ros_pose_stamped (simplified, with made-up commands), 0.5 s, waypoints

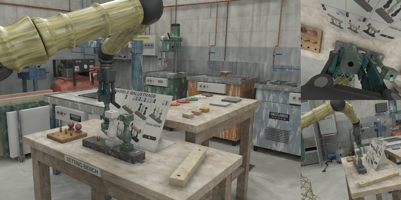R 757 -12 1013, -1 0 -100, -10 -100 0, 45. Base. Camera -279 -960 1271, 82 54 -19, 55 -83 1
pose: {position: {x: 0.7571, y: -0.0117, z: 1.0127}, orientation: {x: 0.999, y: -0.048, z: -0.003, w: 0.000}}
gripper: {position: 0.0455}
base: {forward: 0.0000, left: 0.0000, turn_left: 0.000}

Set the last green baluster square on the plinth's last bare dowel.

pose: {position: {x: 0.7503, y: -0.0079, z: 0.9937}, orientation: {x: 0.999, y: -0.048, z: -0.004, w: 0.000}}
gripper: {position: 0.0356}
base: {forward: 0.0001, left: 0.0000, turn_left: 0.000}
